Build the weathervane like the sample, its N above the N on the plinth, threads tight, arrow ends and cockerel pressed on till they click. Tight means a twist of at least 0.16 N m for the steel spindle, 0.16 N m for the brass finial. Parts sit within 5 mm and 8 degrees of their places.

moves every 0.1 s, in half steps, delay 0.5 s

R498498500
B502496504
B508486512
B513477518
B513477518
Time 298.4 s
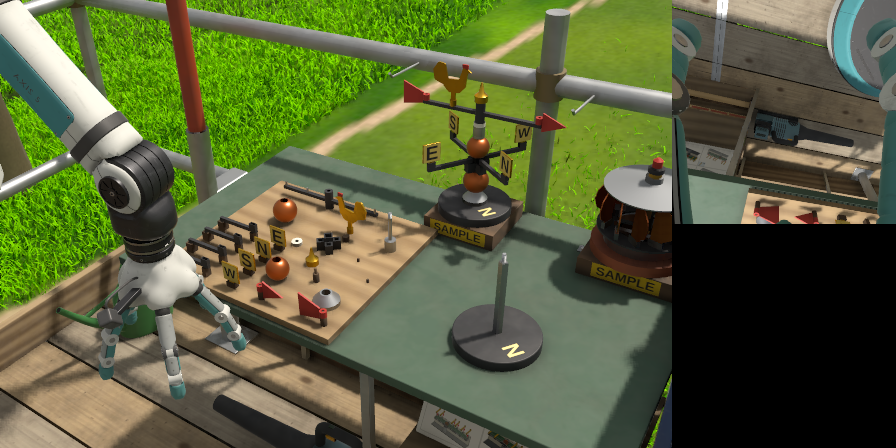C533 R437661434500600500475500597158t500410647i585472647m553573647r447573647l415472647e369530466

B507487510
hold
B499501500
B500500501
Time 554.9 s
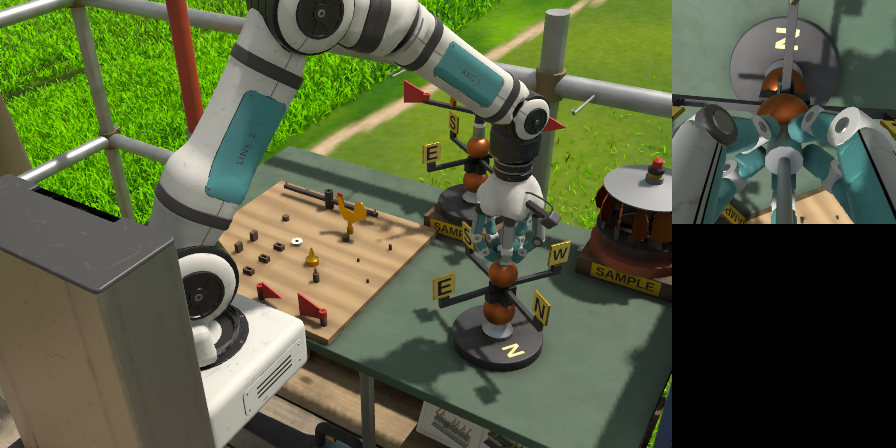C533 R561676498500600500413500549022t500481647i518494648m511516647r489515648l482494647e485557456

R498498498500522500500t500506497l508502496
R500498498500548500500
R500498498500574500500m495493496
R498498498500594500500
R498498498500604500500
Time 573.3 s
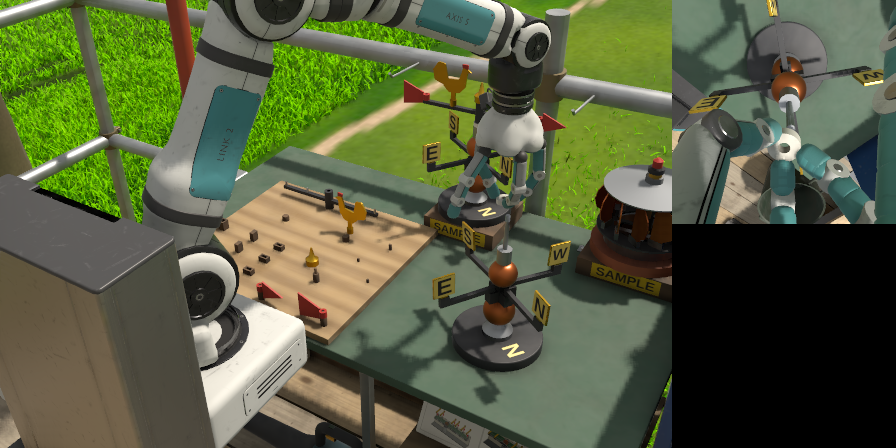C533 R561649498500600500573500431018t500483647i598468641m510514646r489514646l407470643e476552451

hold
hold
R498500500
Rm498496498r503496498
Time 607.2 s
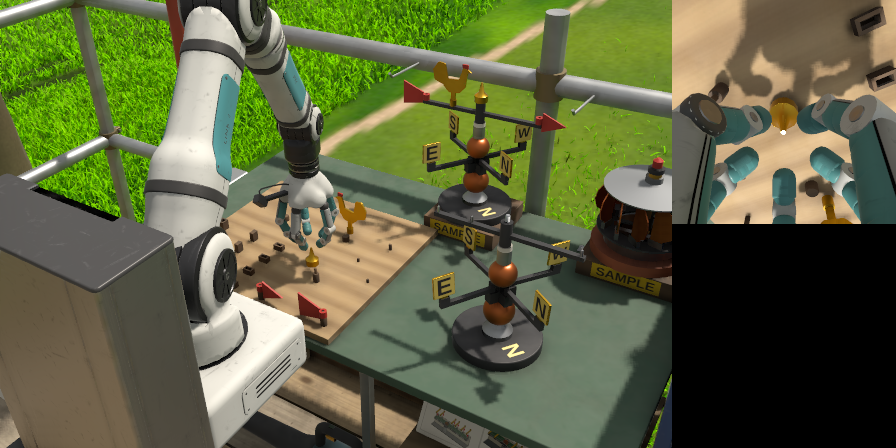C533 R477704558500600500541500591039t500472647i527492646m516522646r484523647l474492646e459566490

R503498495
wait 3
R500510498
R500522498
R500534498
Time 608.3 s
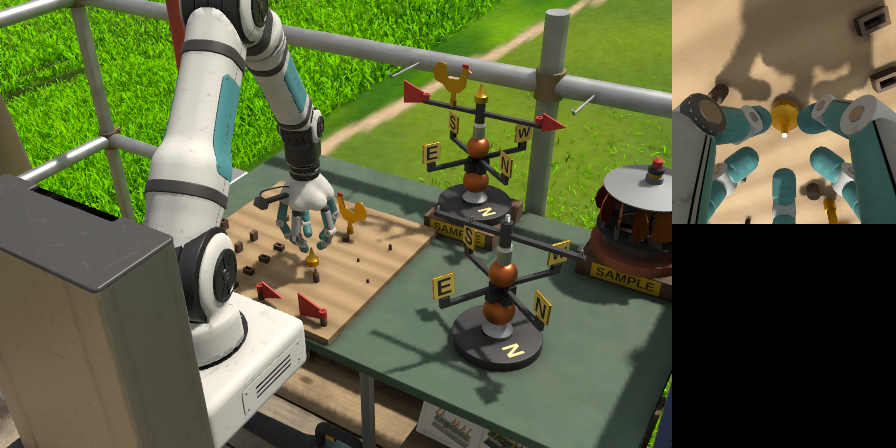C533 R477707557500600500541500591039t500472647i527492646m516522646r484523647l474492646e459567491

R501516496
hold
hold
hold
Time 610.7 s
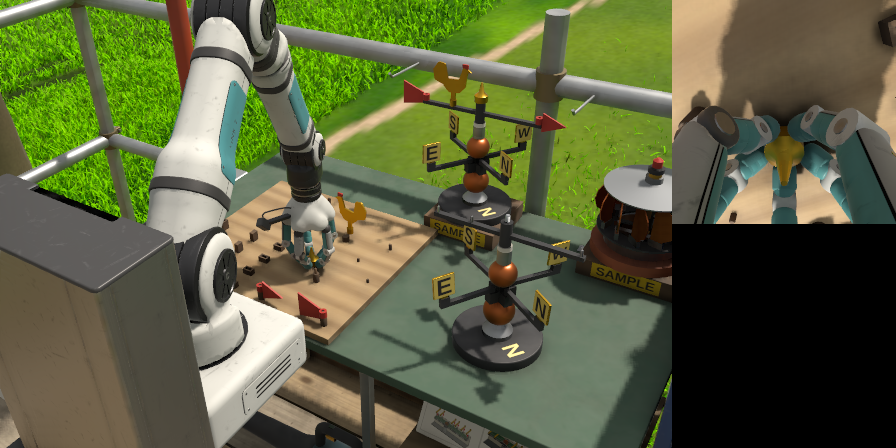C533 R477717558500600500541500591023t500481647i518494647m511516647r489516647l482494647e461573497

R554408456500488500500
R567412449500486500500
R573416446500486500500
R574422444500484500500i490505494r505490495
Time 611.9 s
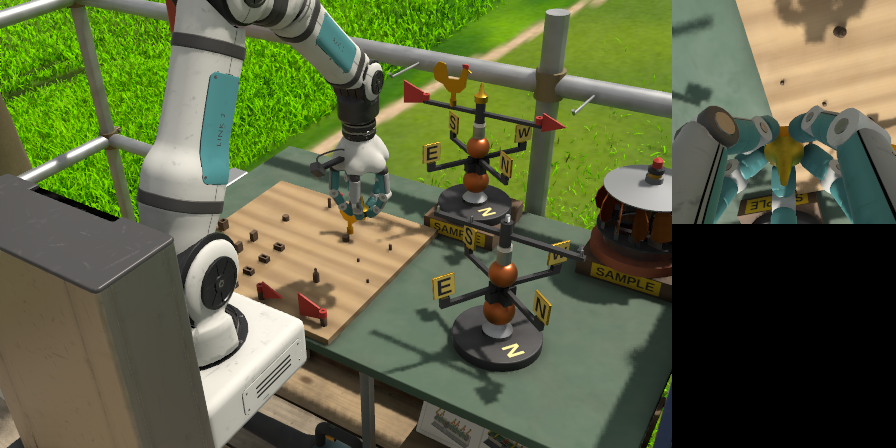C533 R508672536499600500520500598023t500481647i518494647m511516647r488516647l482494647e463551462

R588448433500482500500
R590452432500482498500
R589460435500482498500
R581474438498482500500
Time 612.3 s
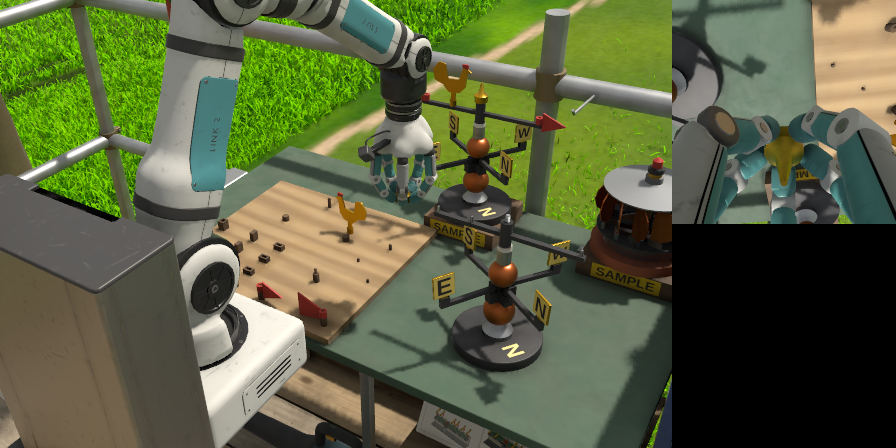C533 R524660524500600500508500600023t500481647i518494647m511516647r488516647l482494647e464549456

R572488444498484500500
R555510458500488498500
R533526473500492498500
R516530487
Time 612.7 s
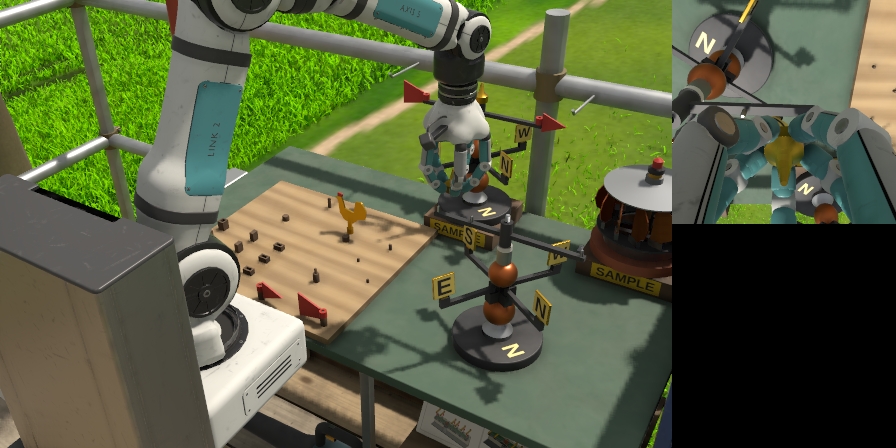C533 R543649510500600501495499600023t500481647i518494647m511516647r488516647l482494647e467549451

R503524495
R498514498
hold
hold
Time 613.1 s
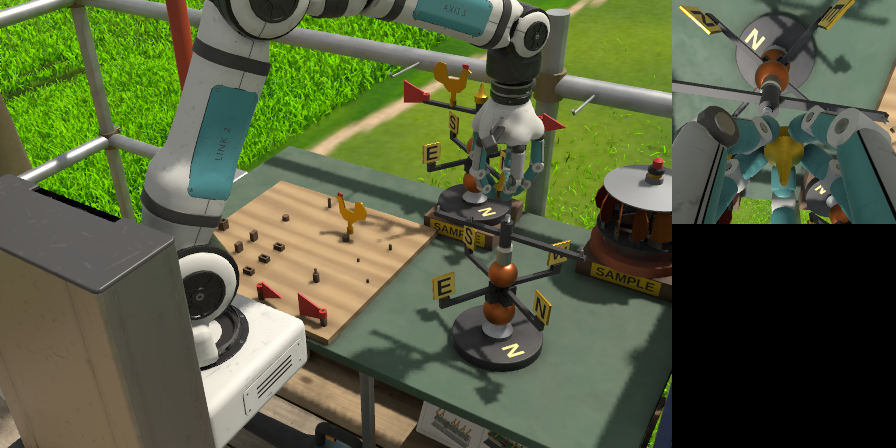C533 R560647498499600500482500598023t500481647i518494647m511516647r488516647l481494647e476551450

hold
hold
hold
R496498499
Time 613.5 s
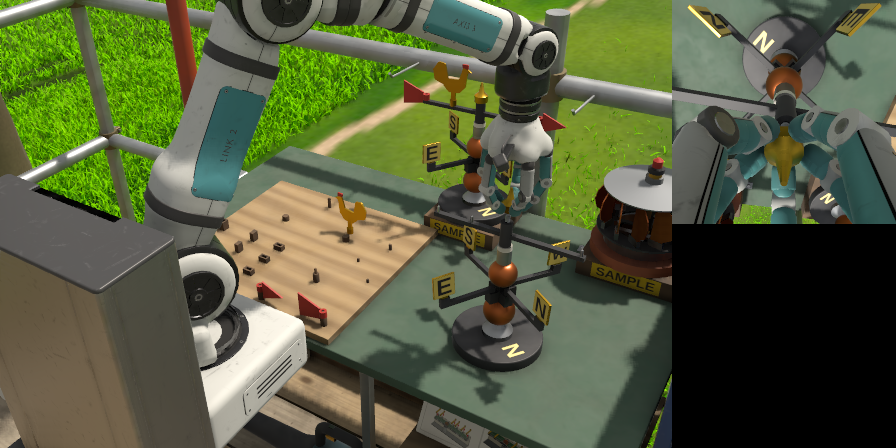C533 R562651497500600500481500598023t500481647i518494647m511516647r488516647l482494647e477552451

Ri490503495r507490494
R498500498
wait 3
R499502496
R499506496
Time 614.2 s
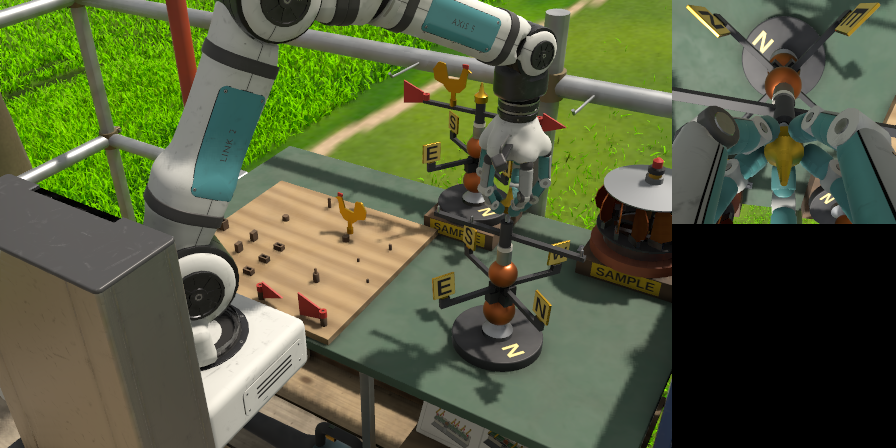C533 R561651498500600500481500598023t500481647i518494647m511516647r488516647l482494647e477552451

R497510496
R498510498
R498508498
R500508498
R500508498
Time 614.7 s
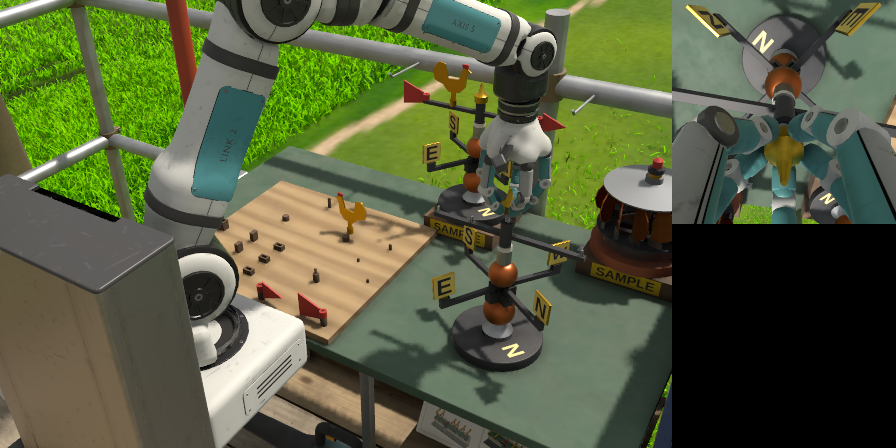C533 R561652498500600500481500598023t500481647i518494647m511516647r489516647l482494647e477552451

R500508498
hold
hold
R498500498500524500500
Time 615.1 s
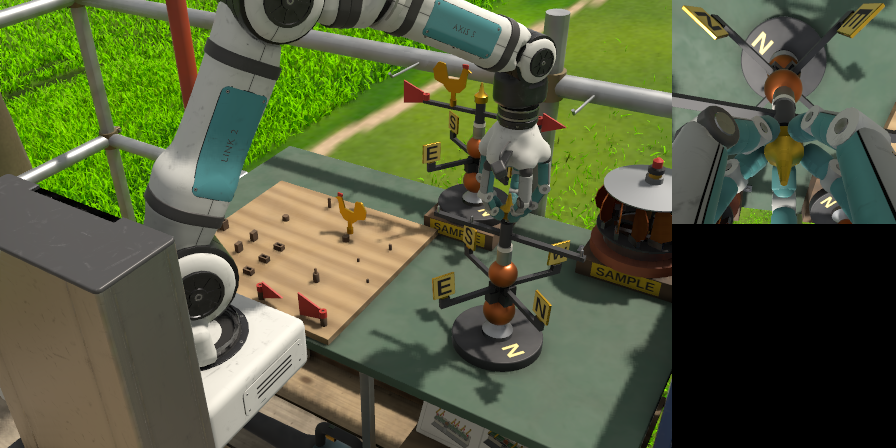C533 R561654497500600500481500598023t500481647i518494647m511516647r489516647l482494647e478552451

R498500498500550500500t499508496i490504495m494490494r506490495l511504495
R497500496500576500500
R497500496500594500500
R500500498500604500500
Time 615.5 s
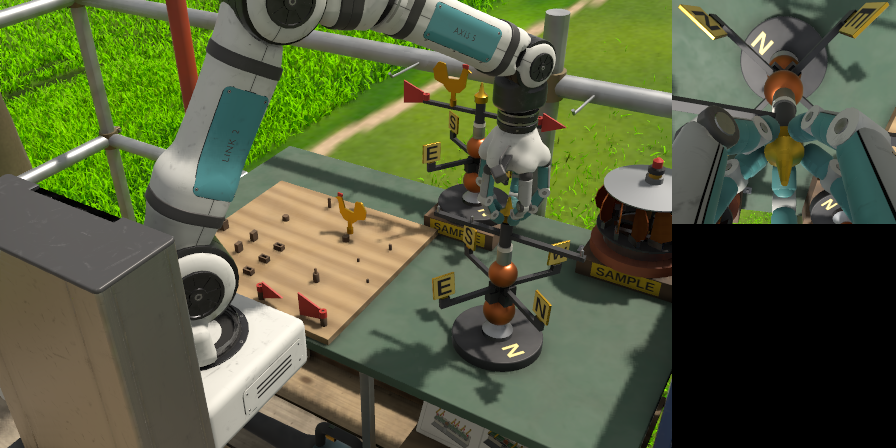C533 R561656497500600500481500598023t500481647i518494647m511516647r489516647l482494647e478553452

R500500498500606500500
R500500498500606500500
R500500498502606500500i491505495r505490495l511503495
R500500498502606500500
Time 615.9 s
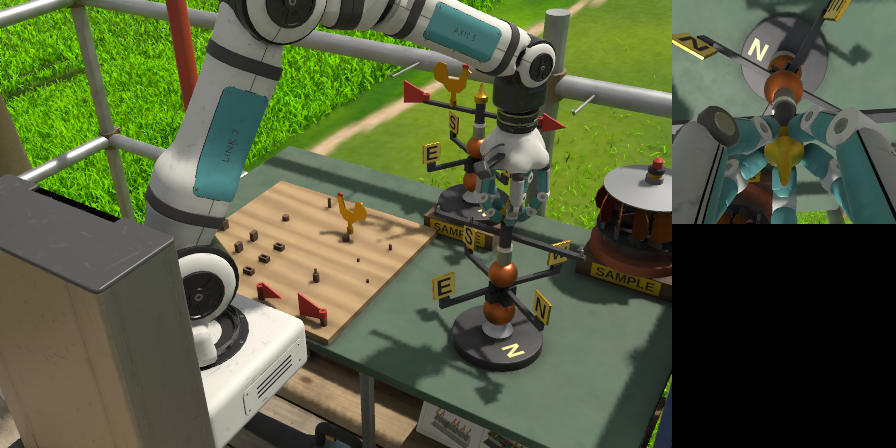C533 R561656497500600500524500597023t500481647i518494647m512516647r489516647l481494647e478553452

R499500496500606500500
R500500498500606500500
R500500498500606500500
R499500496500606500500
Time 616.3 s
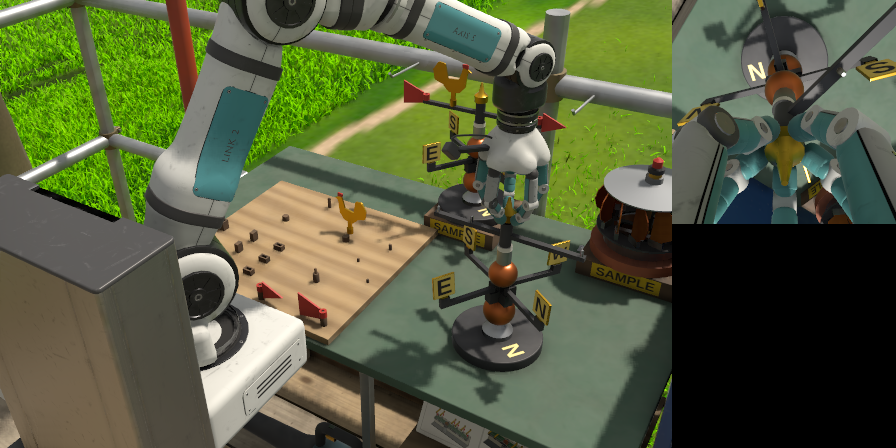C533 R561656497500600500581500559023t500481647i518494647m512516647r489516647l482494647e478553452

R499500496500606500500
R499500496500606500500
R499500496500606500500i491506495m493492495r504490495
R499500496500606500500
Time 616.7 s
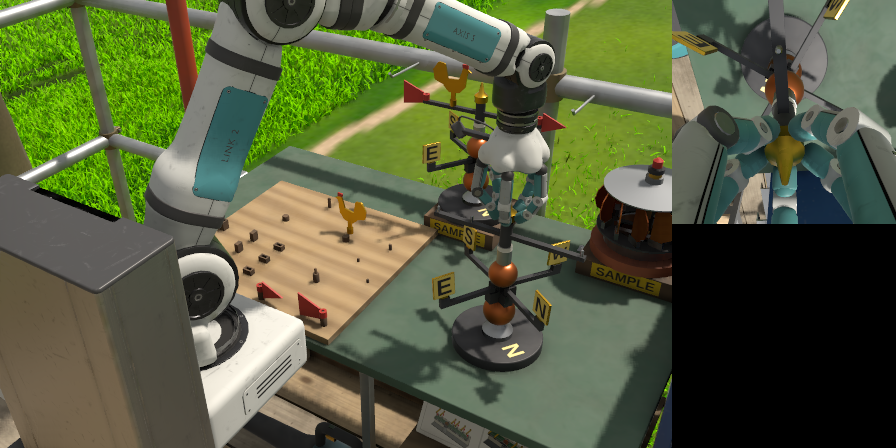C533 R561656498500600500599500484022t500481647i518494647m512516647r489516647l482494647e478553452

R499500496500606500500
R499500496500606500500
R499500496500606500500
R499500496500602498500
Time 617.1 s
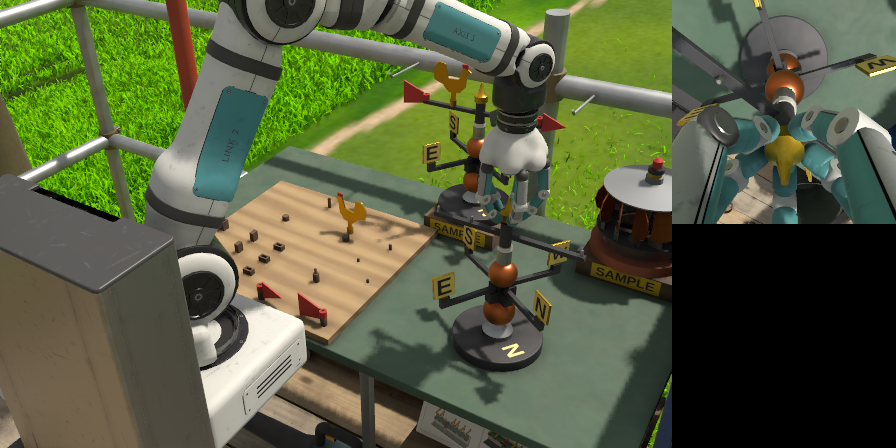C533 R561656498500600500557500418022t500481647i519494647m512516647r489516647l482494647e478553452

R497500496500584498500
R497500496500560500500
R499500496500532500500
hold
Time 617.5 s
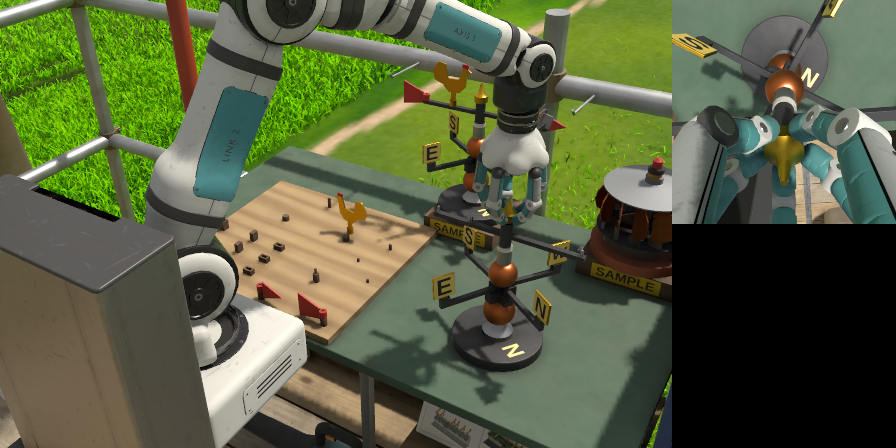C533 R561656498500600500482500402023t500481647i519494647m512516647r489515647l482494648e478553452

hold
Rt499507497i491504496
R497502496500496500500t500503499i496502498m497496498r502495498l505502498
R497502496500492500500t500500499i501500500m500500501r500500501l500500501
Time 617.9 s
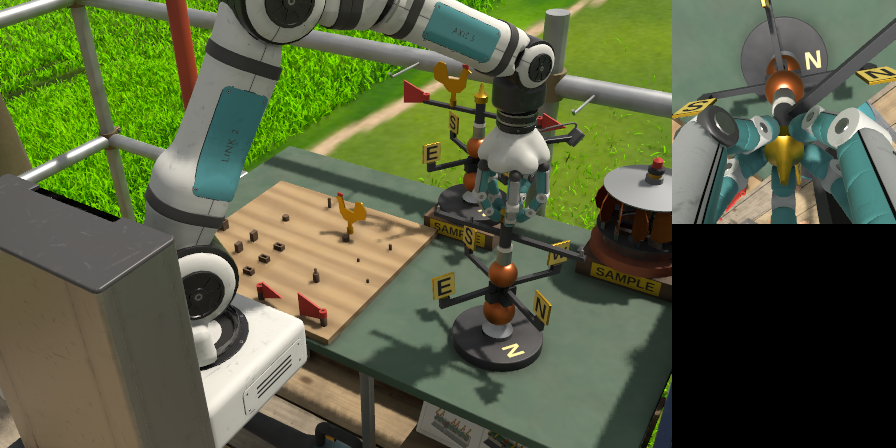C533 R561656498500600500427500431023t500481647i518494647m511516647r488515647l482494648e478553452

R497502496500490500500t500499500m500501500r500501500l499500500
R499502496500486500500m501501500r500501500
R500500498500478500500t500499500i501500500m501501499r500501499l499500499
R498500498500464500500i502500499r499501499l499500499
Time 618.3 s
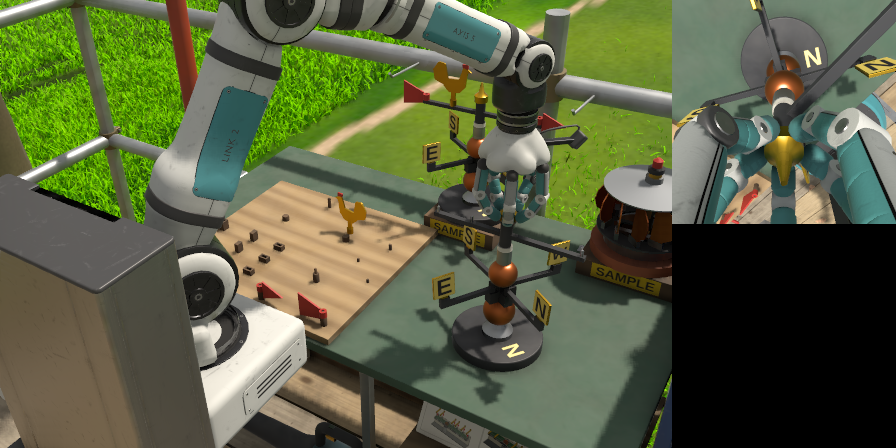C533 R561656498500600500425501434023t500481647i518494647m511516647r488515647l481494648e478553451

R498500498500434500500t500495499i505498500m503504500r497504499l495499499
R498500498500408500500t500494499i505498500m503504500r497505500
R500498498500398500500r498504500
R500498498500394500500t500499500m501501500l499500500
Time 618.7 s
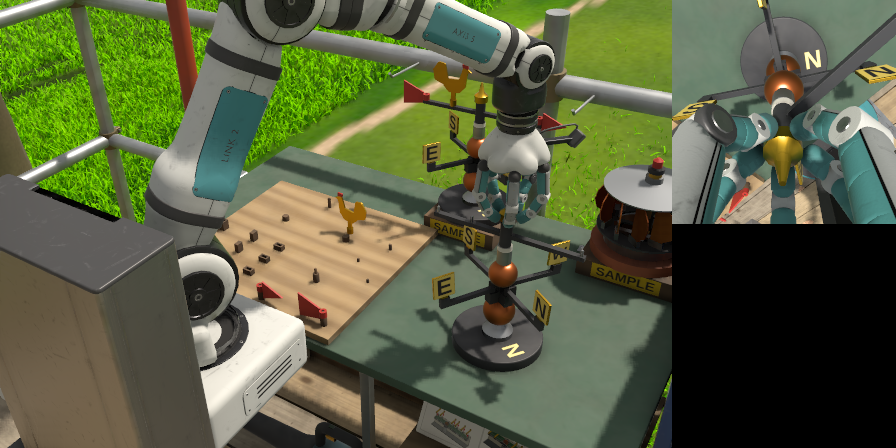C533 R561656497500600500431501428026t500479647i520494647m512517647r487517648l479493648e478553451

R500500498500394500500
R498500498500394500500
R498498498500394500500
R497498496500394500500
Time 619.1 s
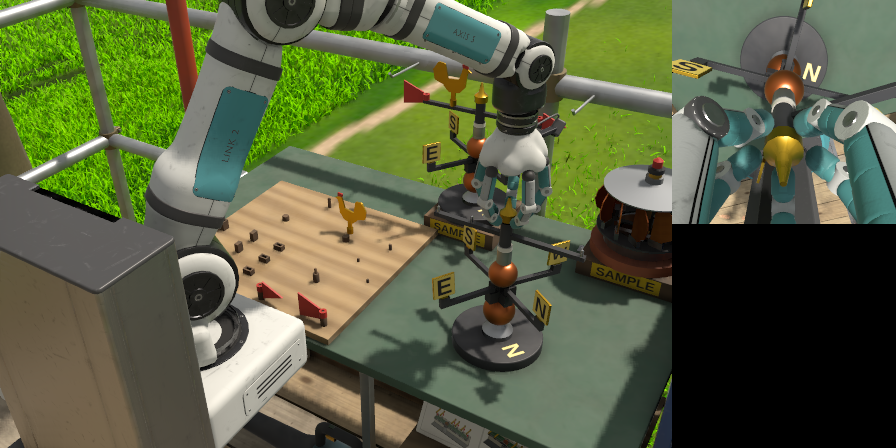C533 R561656497500600500478500403035t500474646i524492647m514521647r485520647l476492647e478553452

R500500498500394500500
R500500498500396500500
R500500498500396500500
R498498498500394500500
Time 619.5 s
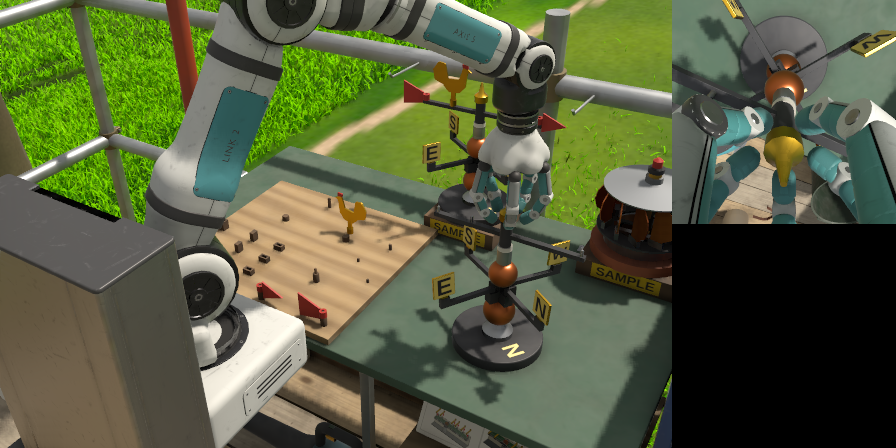C533 R561656498500600500562500422037t500474646i525492647m515521647r484522647l475492647e478553452

R498498498500394500500
R498500498500394500500
R500500498500394500500
R500500498500394500500
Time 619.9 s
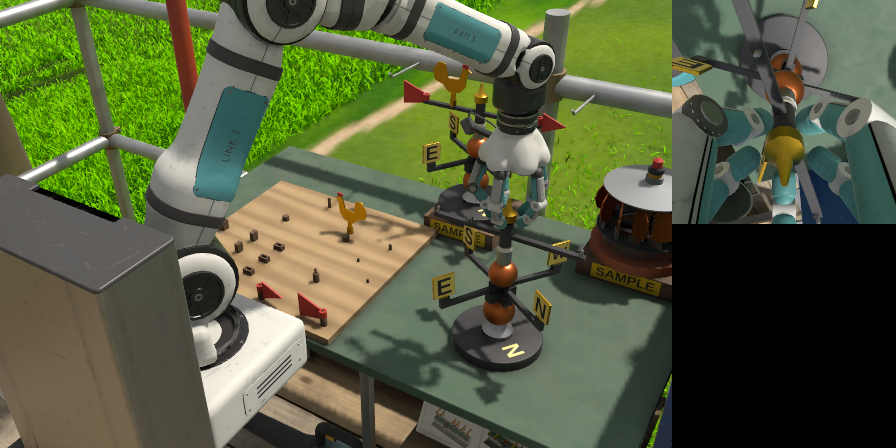C533 R561656497500600500599500489037t500474646i525492647m515521647r484522647l475492647e478553452

R500498498500394500500
R498498498500394500500r500499500
R498500498500396500500
R498500498500396500500
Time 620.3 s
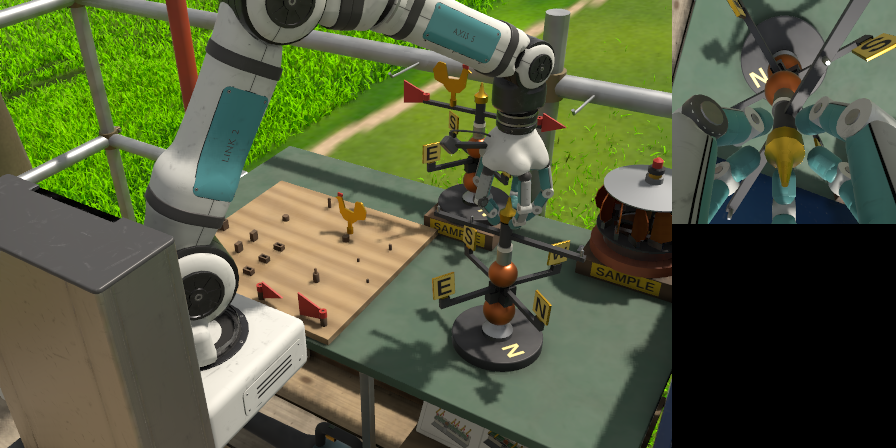C533 R561656498500600500577500564037t500474646i525492647m515521647r484522647l475492647e478553452

R499500496500394500500
R499498496500394500500
R500498498500394500500
R498500498500394500500
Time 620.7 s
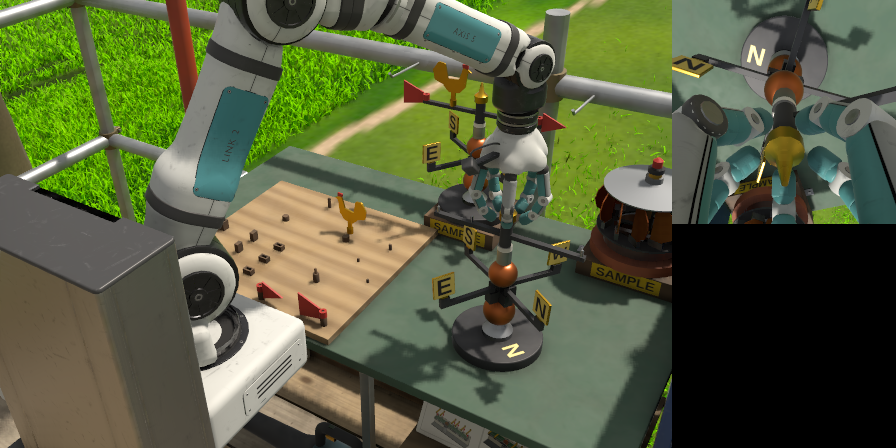C533 R561656498500600500509500600036t500474646i525492647m515521647r484521647l475492647e478553452

R498500498500394500500
R498500498502394500500
R500498498502396500500
R500498498500410500500
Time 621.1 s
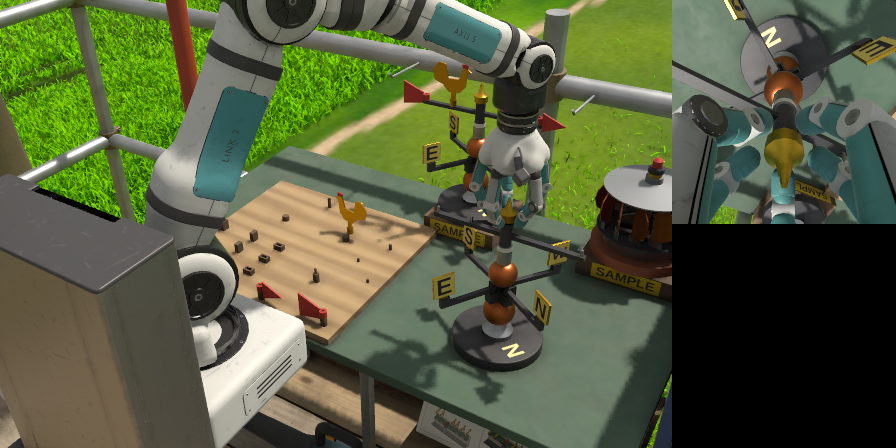C533 R561656497500600500443500582036t500474646i525492647m515521647r484521647l475492647e478553452

R500500498500430498500
R498500498500458500500
R498498498500484500500
hold
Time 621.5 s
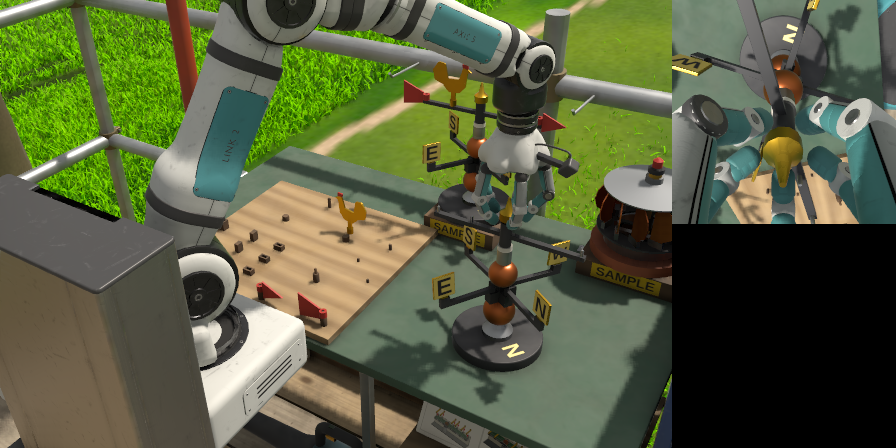C533 R561656497500600500401500517036t500474646i525492647m515521647r484521647l475492647e478553452

hold
Ri498500500m500499500r501500500l502500500
Rt500504500i495501500m497496500r503497500l505501500
Rt500505500i494502500m497495500r503496500l506502500
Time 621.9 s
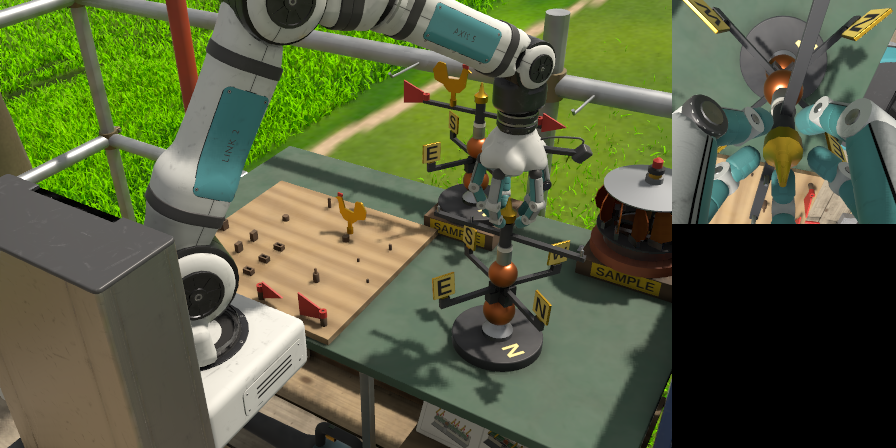C533 R561656497500600500404500473036t500474646i525492647m515521647r484521647l475492647e478553452

Rt500505500i494502499m497495499r503496500l506502499
Rt500505500i494502499m497495499r503496500l506502499
Rt500505500i494502500m498497500r503496500l501501499
Rt500501500i498501499m499499499r501499499l503501499
Rt500503497i494502496m496495496r504495496l508502496
Rt500506496i490503494m494491494r506491494l512504494
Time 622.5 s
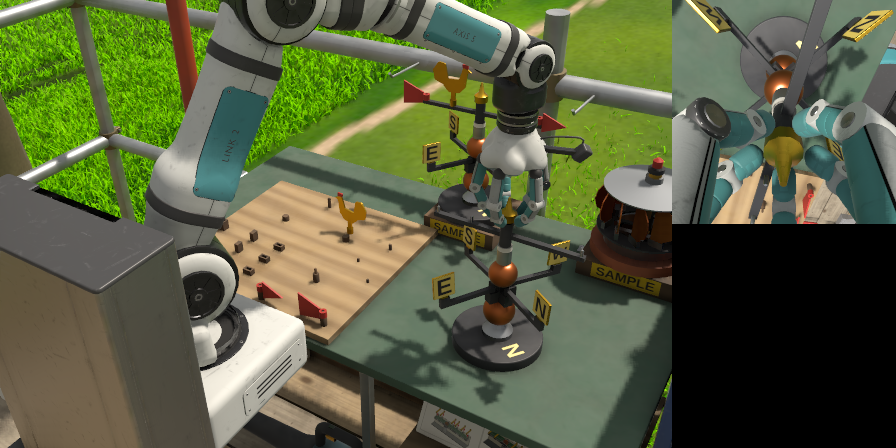C533 R561656498500600500404500473028t500478647i521493647m513518647r487518647l480493647e478553452

R497500496500516500500r506492495
R497498496500540500500i491503495
R500498498500566500500i491504495m494493496r505493496l511503495
R500498498500590500500l511502495
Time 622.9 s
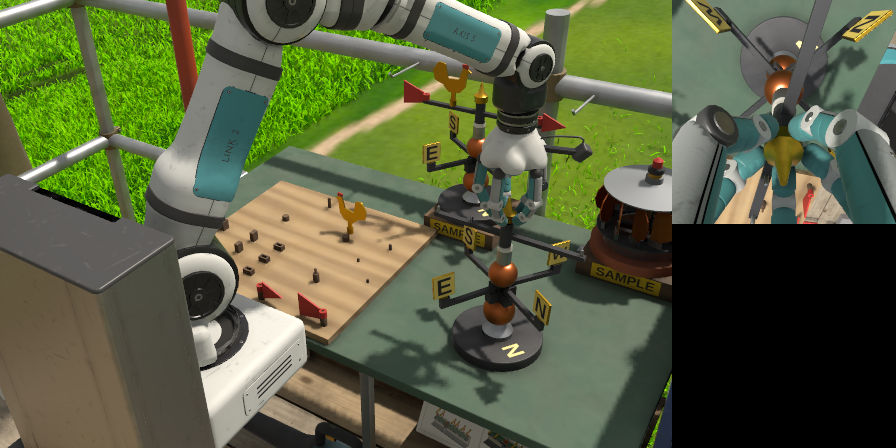C533 R561656497500600500404500473025t500480647i518494647m512516647r488516647l480494647e478553452

R500498498500602500500
R498498498500606500500
R497498496500606500500
R499498496500606500500
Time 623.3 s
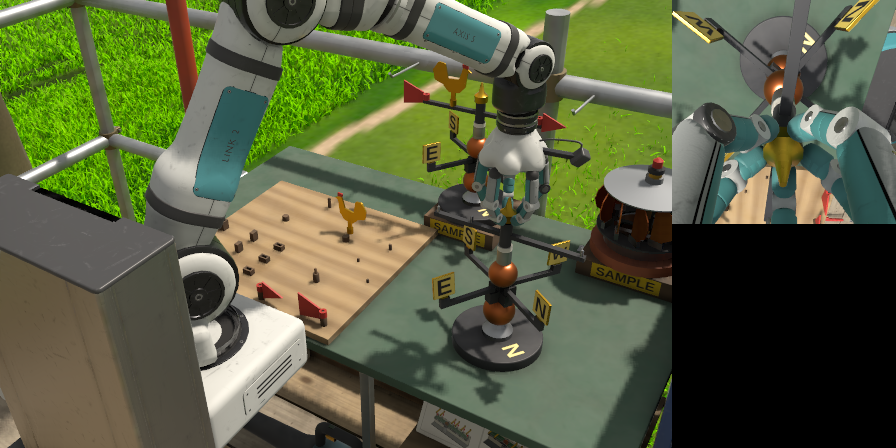C533 R561656498500600500400500501023t500480646i518493646m512515646r489516646l481494647e478553452

R500500498500606500500
R500500498500606500500
R499498496500606500500
R499498496500606500500
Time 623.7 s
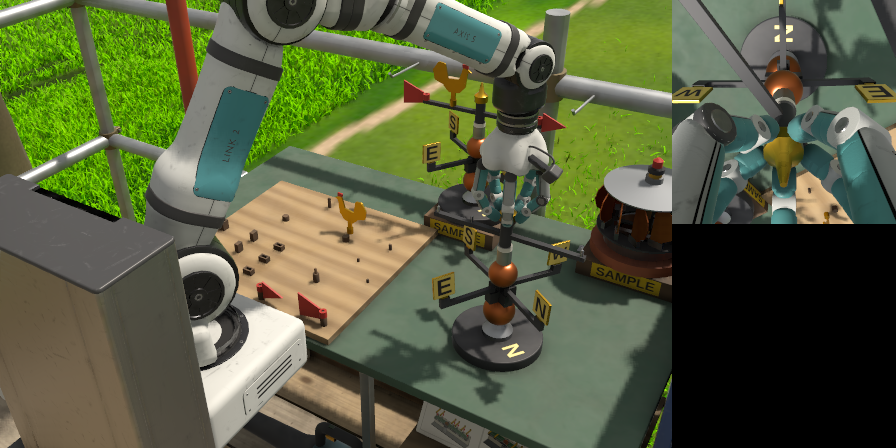C533 R561656498500600500429500571023t500480646i518494646m512516646r489516646l481494647e478553452

R500500498500606500500
R500498498500606500500
R499498496500606500500
R499500496500606500500
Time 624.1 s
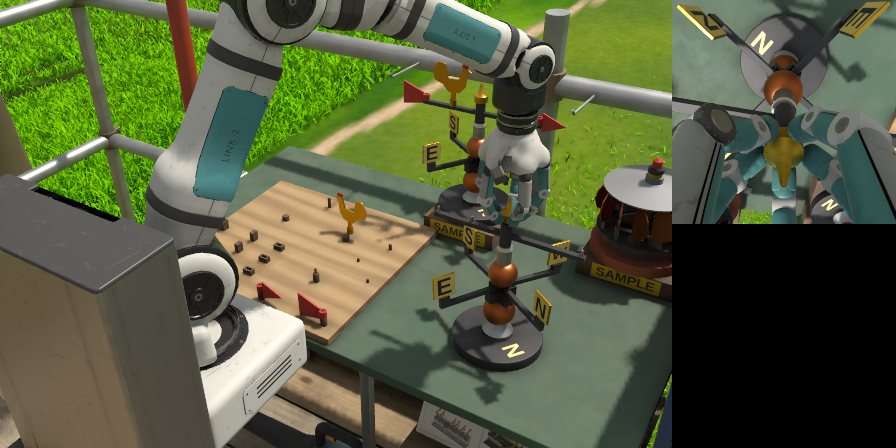C533 R561656498500600500501500600023t500481646i518494646m512516646r489516646l481494647e478553452

R499498496500606500500
R499498496500606500500
R499500496500606500500
R497500496500606500500
